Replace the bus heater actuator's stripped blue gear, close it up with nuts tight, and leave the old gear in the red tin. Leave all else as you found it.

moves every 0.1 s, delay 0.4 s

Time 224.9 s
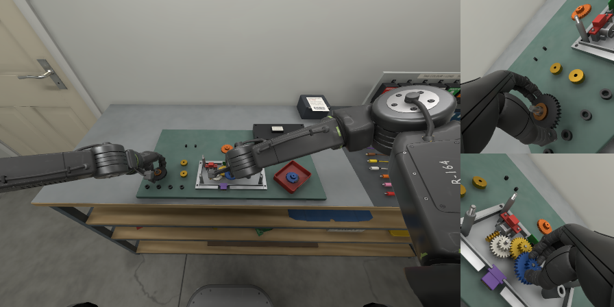C548 R501620339500600500486500599014t513526604i520553605m505553605r492535550l482534546e574545309 L438621340500600500480500402051t513493605i520429605m506429605r491464547l482465543e378548274 E500549

Rt500502500i500499500m500498500
Rt500499500i500499500m500499500
Ri500501500m500501500
Rt500498500i500502500m500502500
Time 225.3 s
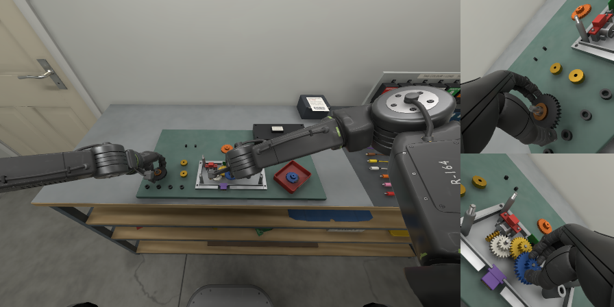C548 R501621339500600500486500599014t513526604i520553605m505553605r492535550l482534546e574545309 L438621340500600500480500402051t513493605i520429605m506429605r491464547l482465543e378548274 E500549

Rt500498500i500503500m500503500
Rt500497500i500503500m500503500
Rt500496500m500504500
Ri500502500r500500502l500500501
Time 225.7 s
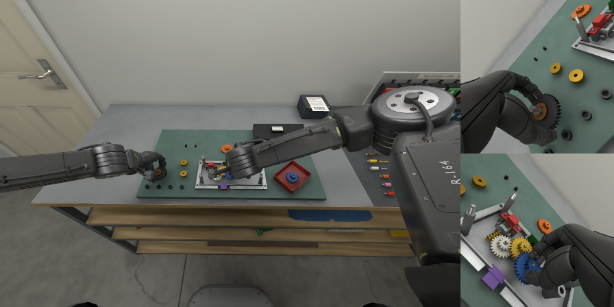C548 R501621339500600500486500599016t512525605i520554605m505554606r492535550l482534546e574545309 L438621340500600500480500402051t513493605i520429605m506429605r491464547l482465543e378548274 E500549

Rl500499502
hold
Rr500500502l500499502
hold
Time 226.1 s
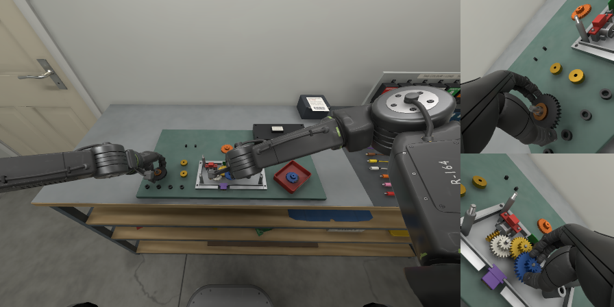C548 R501621339500600500486500599023t512521605i520557605m505558606r492535550l482534546e574545309 L438621340500600500480500402051t513493605i520429605m506429605r491464547l482465543e378548274 E500549

R500495499
R500486499r500500501l501500501e501489499
R500474501500499500500e502481498
R500464504500498500500e505475496
R499463512500498500500r500499501l500501501
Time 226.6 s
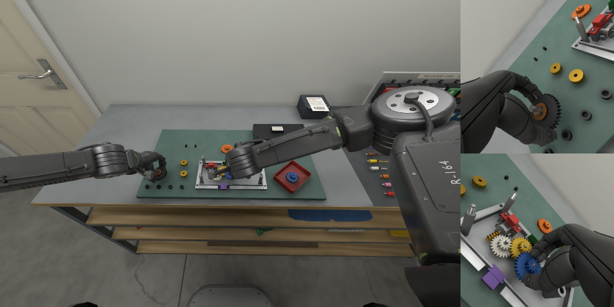C548 R501621339500600500486500599026t512520605i520558605m505559606r492535553l482532548e574545309 L438621340500600500480500402051t513493605i520429605m506429605r491464547l482465543e378548274 E500549

R498469522500497500500
R496478537500497500500
R493487551500497500500e486499504
R492495560500497500500e478504507 Lt500488499i499506500
